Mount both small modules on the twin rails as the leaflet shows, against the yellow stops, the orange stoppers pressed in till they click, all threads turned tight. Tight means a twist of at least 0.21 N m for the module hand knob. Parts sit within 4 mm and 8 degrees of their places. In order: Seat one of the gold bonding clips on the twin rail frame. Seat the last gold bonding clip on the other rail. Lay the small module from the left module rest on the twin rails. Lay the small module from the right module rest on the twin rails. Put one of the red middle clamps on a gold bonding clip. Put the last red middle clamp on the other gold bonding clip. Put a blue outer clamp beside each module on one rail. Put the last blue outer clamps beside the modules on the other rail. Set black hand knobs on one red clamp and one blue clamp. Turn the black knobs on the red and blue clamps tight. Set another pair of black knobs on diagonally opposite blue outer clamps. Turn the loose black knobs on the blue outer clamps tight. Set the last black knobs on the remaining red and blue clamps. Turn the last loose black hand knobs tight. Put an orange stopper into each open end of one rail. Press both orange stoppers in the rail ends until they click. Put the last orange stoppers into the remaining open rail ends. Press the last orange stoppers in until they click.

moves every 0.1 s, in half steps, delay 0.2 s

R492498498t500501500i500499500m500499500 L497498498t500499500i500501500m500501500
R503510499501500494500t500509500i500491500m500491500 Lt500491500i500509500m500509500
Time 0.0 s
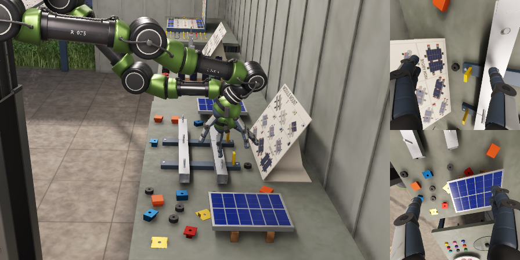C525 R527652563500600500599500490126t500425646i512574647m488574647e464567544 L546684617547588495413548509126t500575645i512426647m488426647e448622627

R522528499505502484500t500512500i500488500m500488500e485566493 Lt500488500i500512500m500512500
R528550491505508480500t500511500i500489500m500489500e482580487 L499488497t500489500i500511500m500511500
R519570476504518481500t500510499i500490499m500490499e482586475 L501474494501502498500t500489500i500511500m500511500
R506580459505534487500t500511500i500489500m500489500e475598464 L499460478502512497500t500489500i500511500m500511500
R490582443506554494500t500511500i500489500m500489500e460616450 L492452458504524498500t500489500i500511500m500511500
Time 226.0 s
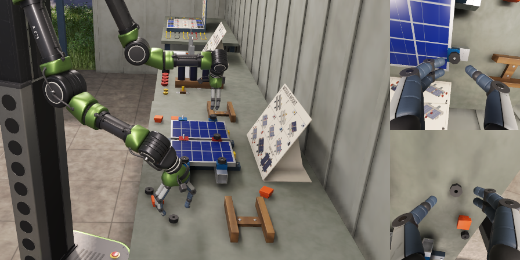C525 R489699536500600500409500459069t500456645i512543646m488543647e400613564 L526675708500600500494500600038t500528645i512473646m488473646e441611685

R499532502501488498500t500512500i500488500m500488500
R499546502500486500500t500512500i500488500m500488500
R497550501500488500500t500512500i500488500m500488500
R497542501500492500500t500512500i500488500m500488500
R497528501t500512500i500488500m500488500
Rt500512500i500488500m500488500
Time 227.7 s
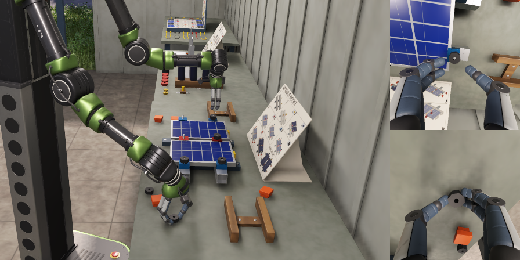C525 R489710537500600500413500451021t500481644i512519646m488520646e406610561 L526675707502600500492500600045t500532645i512470646m488470646e439613684

R497452498 L429492369481426447500m500496500
R497438498 L421496355467418450500
R498430499 L420500349455416462500
R500424500 L422502351444418476500
R499422502 L424504350440420492500
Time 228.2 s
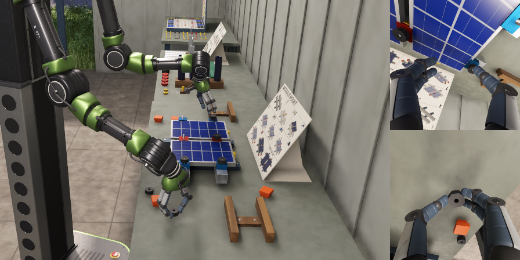C525 R489701536500600500413500451021t500481644i512519646m488520646e401613564 L515673683537593500451519585069t500544645i512458646m488457646e416618681

R499424502 L424506350435422503500
R497430501 L425508348435424515500
R497438501 L424510347436424522500
R497450501 L426510346440424530500
R499462502 L426512346445424537500
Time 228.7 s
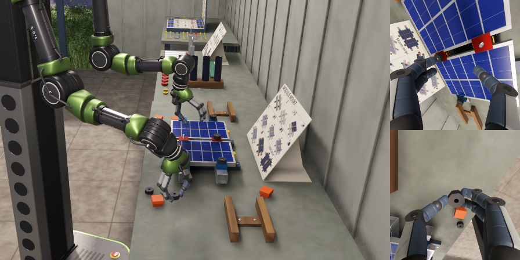C525 R489686536500600500413500451021t500481644i512519646m488520646e397614565 L501674655546588488419547537069t500544645i512458646m488457646e408618682

R499474502 L428514345454422545500
L428516345462420552500
L429518343474418555500
L430522344486416555500
L430528344497416552500
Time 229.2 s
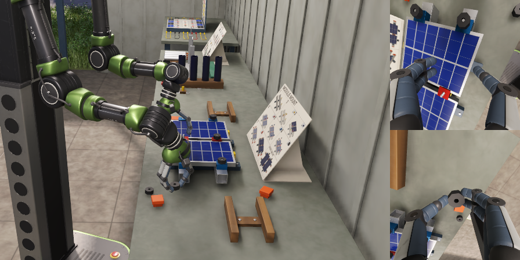C525 R489679536500600500413500451021t500481644i512519646m488520646e396614566 L485678619530593479409522465069t500544645i512458646m488457646e410618680

L429536346506414548500
L432550352513416540500
L438566363518422532500
L451578391515438521500
L469580430510460511500
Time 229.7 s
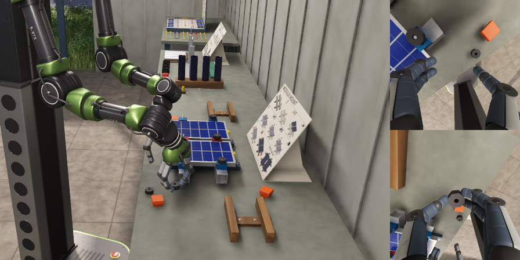C525 R489679536500600500413500451021t500481644i512519646m488520646e396614566 L470686587506600493444498417069t500544645i512458646m488457646e420616667

L485564467
L495538490500492500500
hold
hold
hold
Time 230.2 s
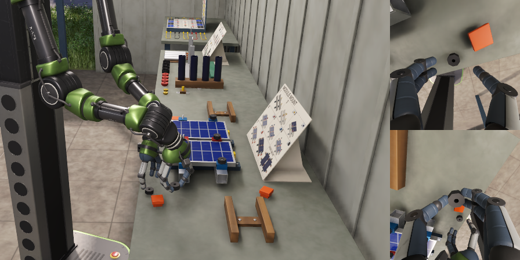C525 R489679536500600501413500451021t500481644i512519646m488520646e396614566 L465699576500600501465501406069t500544645i512458646m488457646e424613658

hold
L500500500
hold
hold
hold
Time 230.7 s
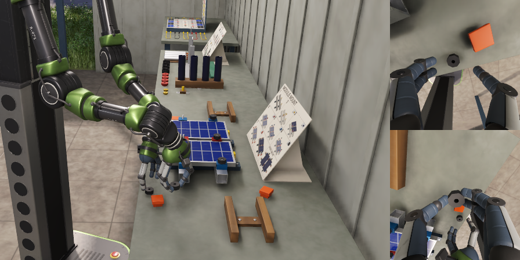C525 R489679536500600501413500451021t500481644i512519646m488520646e396614566 L465700575500600500465500406069t500544645i512458646m488457646e424613658

hold
hold
Rt500513496i500487496m500487495 L500498504
R498498503
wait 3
L498514503500502500500t500496500i500504500m500504500
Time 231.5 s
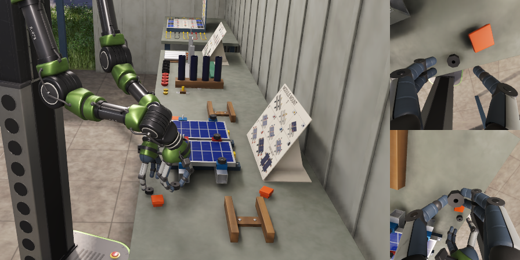C525 R489679536500600501413500451021t500480644i512519646m488519646e396614566 L465700576500600500465500406069t500544645i512458646m488457646e424613658

L497532505t500488500i500512500m500512500
L497546505500504500500t500488500i500512500m500512500
L497550505t500488500i500512500m500512500
L498540503t500488500i500512500m500512500
L498528503t500488500i500512500m500512500
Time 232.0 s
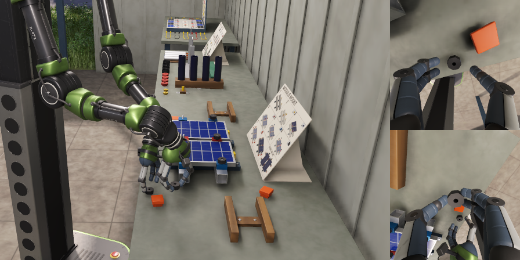C525 R489679536500600500413500451021t500480644i512519646m488519646e396614566 L465704576500600501464500407052t500535645i512466647m488466646e425613657

L499512502t500488500i500512500m500512500
Lt500498500i500502500m500502500
Lt500493497i500505498m500505498
Lt500487494i500509496m500509496
Lt500483494i500512496m500513496
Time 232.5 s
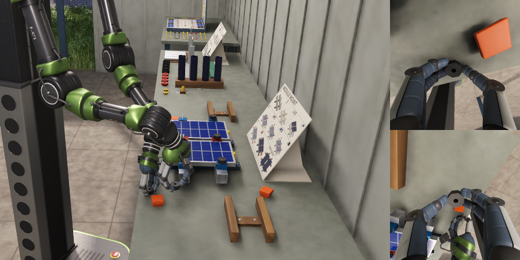C525 R489679536500600501413500451021t500480644i512519646m488519646e396614566 L465710576500600500463500407025t500522646i512480647m488479647e427611654

Lt500485494
Lt500489496i500510497m500511497
Lt500492498i500508498m500509498
L499488502m500509497
L499470502
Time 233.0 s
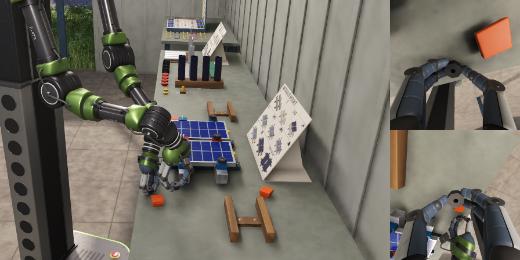C525 R489679536500600501413500451021t500480644i512519646m488519646e396614566 L465710576500600500463500407022t500519644i512480646m488479646e427611654

L499442502t500491497
L498412503
L499388502
L498376503t500489496m500509497
L498384503500500500500t500488496i500509497m500510497
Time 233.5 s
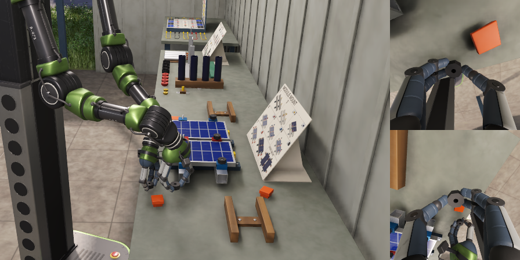C525 R489679536500600501413500451021t500480644i512519646m488519646e396614566 L465700576500600500463500407023t500520645i512481646m488480646e423614659

L498406503t500486495i500511496m500512496
L499438502
L499466502t500485495i500512496m500513496
Lt500490497i500508498m500509497
hold
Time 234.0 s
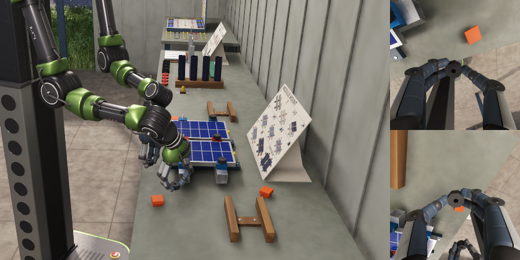C525 R489679536500600501413500451021t500480644i512519646m488519646e396614566 L464680576500600500463500407022t500520644i512481646m488480646e420615663

hold
B500501501
B496505509
B489513525
B480523542
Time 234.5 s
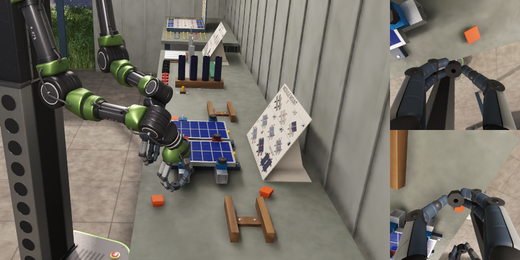C525 R489679537500600501413500451021t500480644i512519646m488519646e396614567 L465679577500600500463500407022t500520645i512481646m488480646e420615664

B474531556
B470535564
Ri500489496m500489497 B468536567
B469534564
B474529556
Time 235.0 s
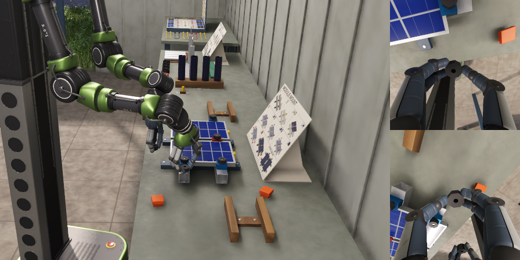C525 R497679571500600501422500438021t500480644i512519646m488519646e400615586 L466679607500600500478500402022t500520645i512481646m488480646e408615686

B481522543
B489513526
hold
hold
hold
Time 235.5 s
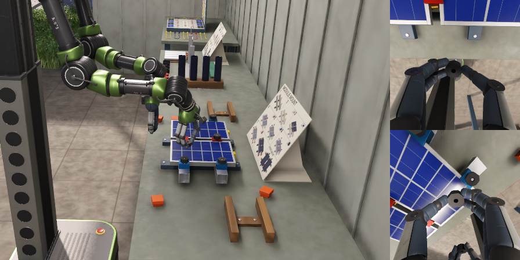C525 R498678613500600500434500425021t500481644i512519646m488519646e401614609 L461678643500600500496500400022t500520645i512481646m488480646e392615708

hold
hold
hold
hold
hold
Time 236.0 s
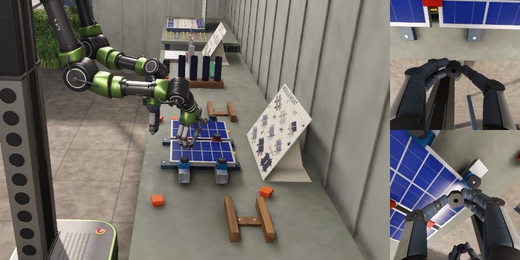C525 R499679611500600501434500425021t500481644i512519646m488519646e401614608 L463679641500600500496500400022t500520645i512481646m488480646e392615708

hold
R500496504499480495500 L502494504500496500500
R496492511498454487500 L503490514500492500500
R491490523494420478500 L509486528500484500500
R489492531491394472500 L515488544500476500500
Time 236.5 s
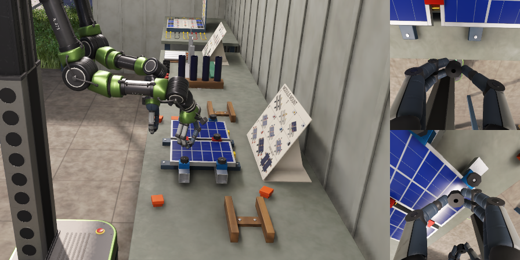C525 R498679612500600500436501423021t500481644i512519646m488519646e401614609 L462679642500600500497500400022t500520645i512481646m488480646e392615708

R490494536486376466500 L523490558500468500500
R492496537480368467500 L531494570500460500500
R494498538475366468500 L535496577500456500500
R495498536470366473500 L535496582501452498500
R494498538465366477500 L537496583501452498500
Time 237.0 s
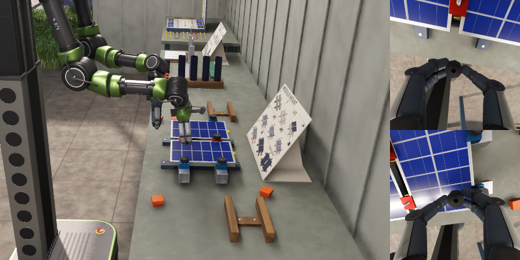C525 R497677618523597500515497401021t500481644i512519646m488519646e402614609 L467677652500600500518500402022t500520645i512481646m488480646e388616713

R494496538460366481500 L534498583501450498500
R494496538457366486500 L536498584500450500500
R494498538455368489500 L536500584501450498500
R494498538453368493500 L537500583501452498500
R495498539451368492500 L535502582501452498500
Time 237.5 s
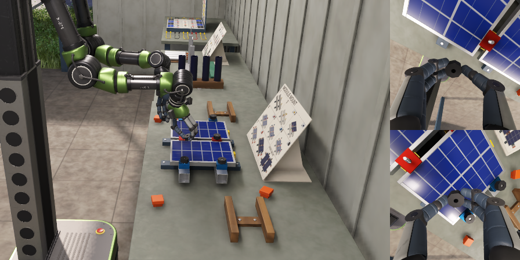C525 R497677626536593504586468461021t500481644i512519646m488519646e406613614 L475676670500600500552500414022t500520645i512481646m488480646e385617717

R494498538452368495500 L537502583500452500500
R494500538451368496500 L535502582500452500500
R493500535452366499500 L537504583501452498500
R495500536452366502500 L535506582501452498500
R496500535455366506500 L534508579503454499500
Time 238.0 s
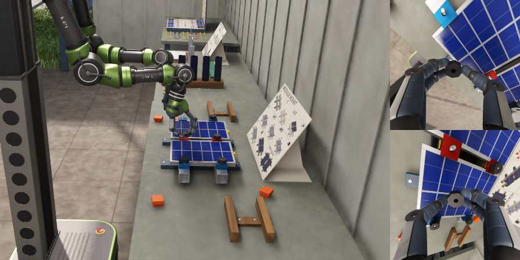C525 R496677634535593507574467558021t500481644i512519646m488519646e405613620 L483677687500600499578500438022t500520645i512481646m488480646e385617719

R496500535458366508500 L533510573502456501500i500509497m500510497
R496500535461364511500 L529514564501462498500
R494502534462364512500 L522518553501468498500t500491497
R496502535467364513500 L514520534501478498500
R494502534471362513500m500488496 L508520519i500508497
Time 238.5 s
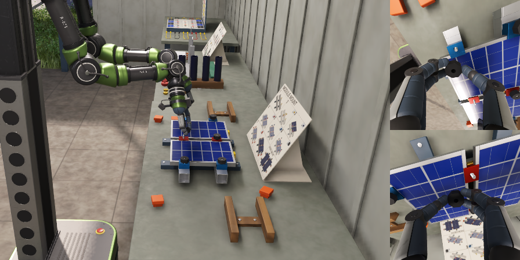C525 R495678641525597508499492600021t500481644i512519646m488519646e401614622 L490679702500600500593500464022t500520645i512481646m488480646e388617720

R496504535477362514500 L502514508
R497506533481362516500
R497508533486364515500
R496510530490372513500
R497514524494394506500
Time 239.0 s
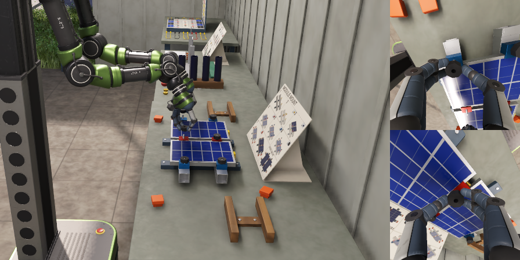C525 R494679649507600504415504552021t500481644i512519646m488519646e396615621 L492683707500600500596500473022t500520645i512481646m488480646e389617720

R500518516496424502500
R499514509500456500500
R498508503
L498498499500498500500
hold
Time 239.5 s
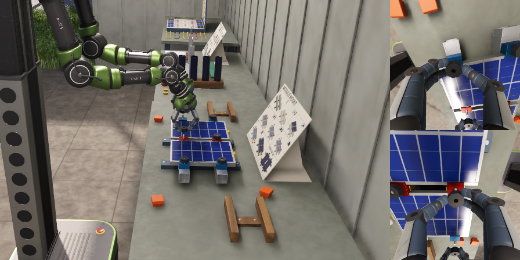C525 R494682653499600500401499484021t500481644i512519646m488519646e396615620 L492683707500600500596500473022t500520645i512481646m488480646e389617720

R498498499500500500500
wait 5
R497500498
hold
hold
R498500499 L498500499
